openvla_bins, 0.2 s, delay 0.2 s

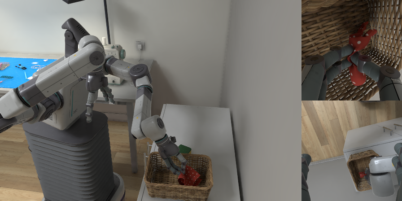R -192 28 1029, 3 86 51, 37 -48 80, 126, tips 0 -75 146, 12 74 147, -12 74 147. L 130 299 1159, 51 83 22, 75 -30 -59, 0, tips 0 6 145, 12 -6 147, -12 -6 147. Camera 926, -3 -86 -51

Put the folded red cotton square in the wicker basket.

128 128 128 128 128 128 255 128 128 128 128 128 128 128 128 128 128 137 134 131 125 132 0 128 128 128 128 128 128 128 128 128
